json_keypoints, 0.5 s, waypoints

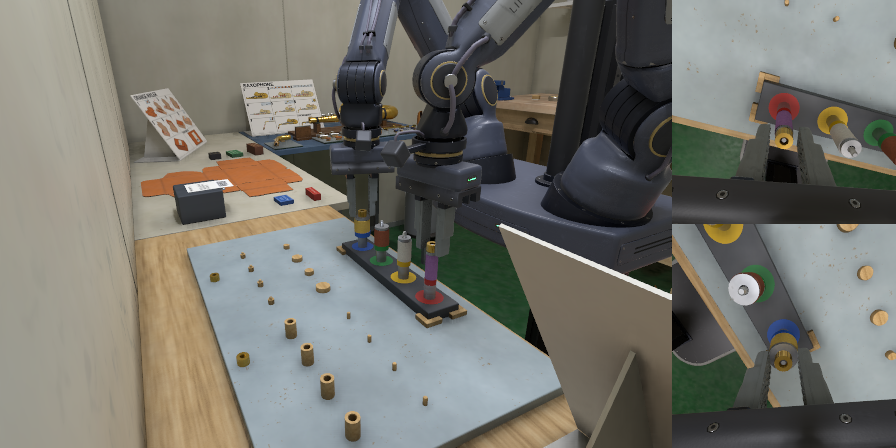R 404 -74 910, 0 0 -100, 93 -36 0, 25. L 403 137 923, 0 0 -100, 19 -98 0, 25. Base. Camera 756 577 1174, -39 -85 -37, -90 43 -3
{"right": {"points": [404.2, -73.6, 1030.0, 383.5, -65.5, 910.0, 425.3, -81.7, 910.0]}, "left": {"points": [402.9, 136.5, 1042.6, 407.5, 114.6, 922.6, 399.1, 158.7, 922.6]}, "base": [0.0, 0.0, 0.000]}

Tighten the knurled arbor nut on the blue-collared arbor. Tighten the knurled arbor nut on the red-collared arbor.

{"right": {"points": [404.5, -73.8, 1029.5, 386.8, -87.7, 909.6, 421.8, -59.7, 909.5]}, "left": {"points": [403.4, 136.1, 1042.9, 424.5, 129.1, 922.9, 382.0, 143.6, 923.0]}, "base": [0.1, -0.2, 0.000]}
